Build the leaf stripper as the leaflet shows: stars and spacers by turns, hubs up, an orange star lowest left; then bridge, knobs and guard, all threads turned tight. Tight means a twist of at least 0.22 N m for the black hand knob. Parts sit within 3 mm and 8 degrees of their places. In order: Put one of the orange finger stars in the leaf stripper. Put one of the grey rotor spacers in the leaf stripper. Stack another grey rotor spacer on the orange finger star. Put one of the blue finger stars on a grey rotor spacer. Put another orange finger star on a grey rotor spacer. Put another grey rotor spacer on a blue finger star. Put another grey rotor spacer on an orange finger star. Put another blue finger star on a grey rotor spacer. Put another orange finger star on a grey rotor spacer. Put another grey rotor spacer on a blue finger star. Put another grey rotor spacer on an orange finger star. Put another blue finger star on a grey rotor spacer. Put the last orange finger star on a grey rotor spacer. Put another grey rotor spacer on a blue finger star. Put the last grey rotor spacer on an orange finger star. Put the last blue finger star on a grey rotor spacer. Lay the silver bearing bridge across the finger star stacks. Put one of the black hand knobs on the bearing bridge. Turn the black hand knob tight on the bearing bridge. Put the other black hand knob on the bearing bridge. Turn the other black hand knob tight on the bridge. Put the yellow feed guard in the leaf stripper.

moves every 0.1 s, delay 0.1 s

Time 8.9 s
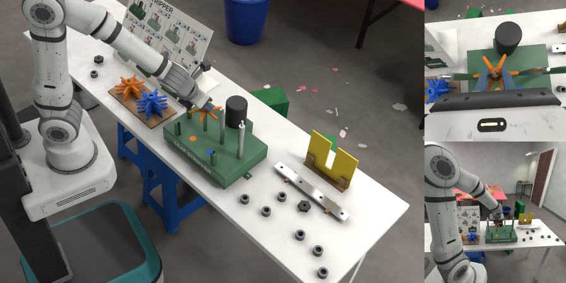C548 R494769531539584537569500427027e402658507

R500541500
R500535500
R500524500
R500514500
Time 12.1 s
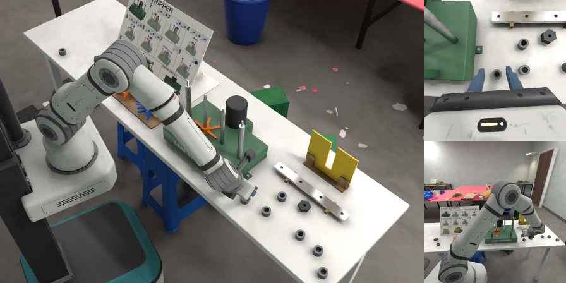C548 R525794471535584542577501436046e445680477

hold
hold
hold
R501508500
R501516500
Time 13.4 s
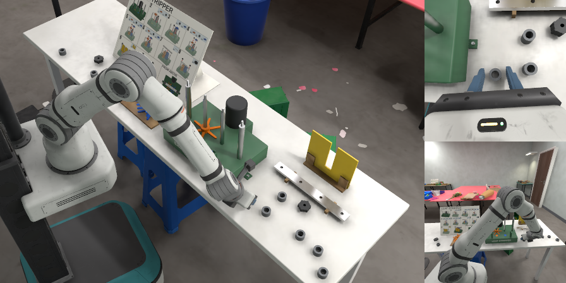C548 R526805471535584542576501435046e450686475

hold
hold
hold
hold
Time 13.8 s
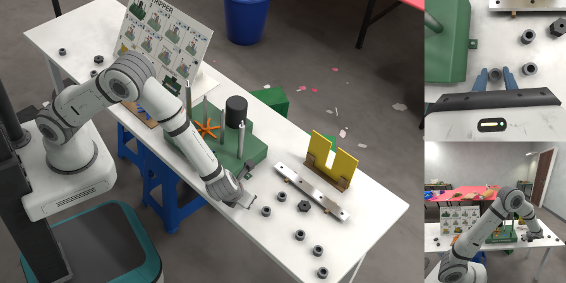C548 R526805471536584542576500435033e450686475

hold
hold
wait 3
R500490500
R498479501
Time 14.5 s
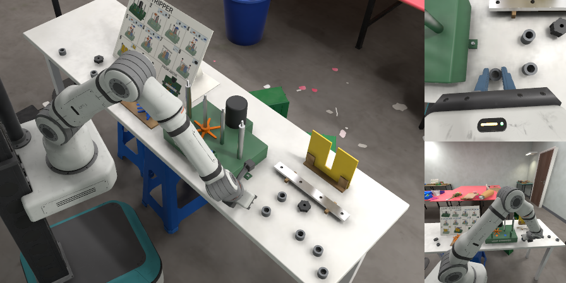C548 R526805471536584542576500435026e450686475

R492465505499502500500
R486456509500504501500
R481448515500506500500
R478446519500506500500
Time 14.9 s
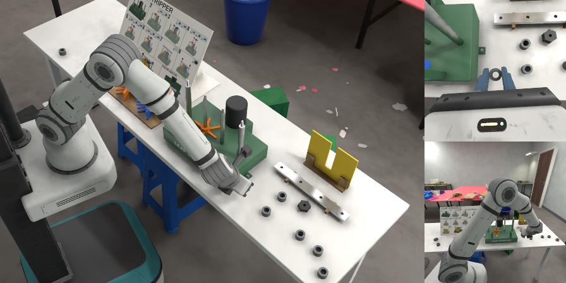C548 R523792473537584541574500433026e442678479

R477446523500507500500
R477447526500507501500
R479449531500507501500
R481452536500505500500
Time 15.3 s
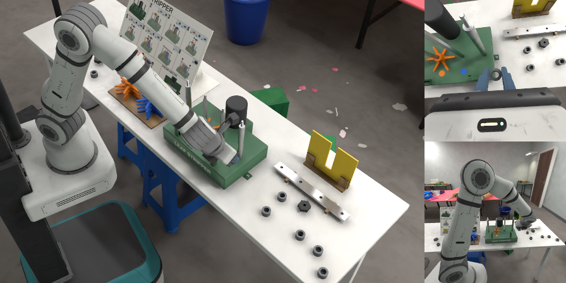C548 R512767484541584536566500425026e422664491

R485456542501503500500
R489461546501500500500
R495470550501497500500
R501479550500495500500
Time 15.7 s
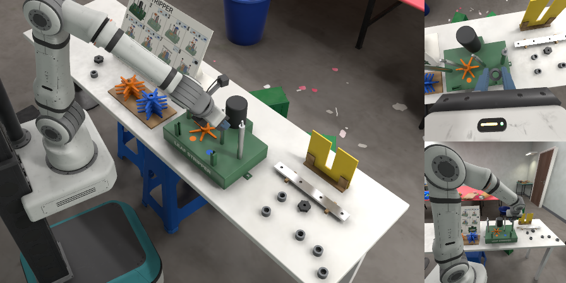C548 R506750501542584535564500423026e404658501

R505488541500495500500
R506495528501496500500
R504498514501498500500
hold
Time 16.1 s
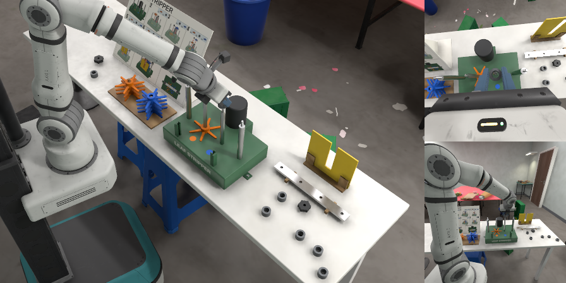C548 R508746516540584537568500427026e400658504

hold
hold
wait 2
R500503501
R501507501
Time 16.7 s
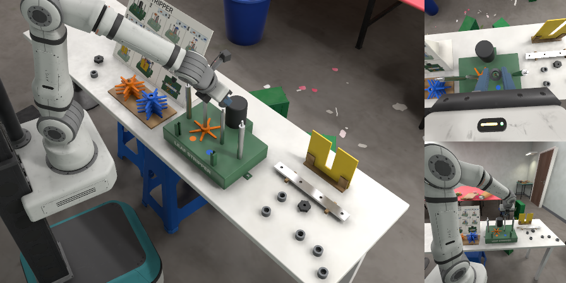C548 R508745517540584537569500427026e401658505

R501512501
R500514500
R500517499
R500519499
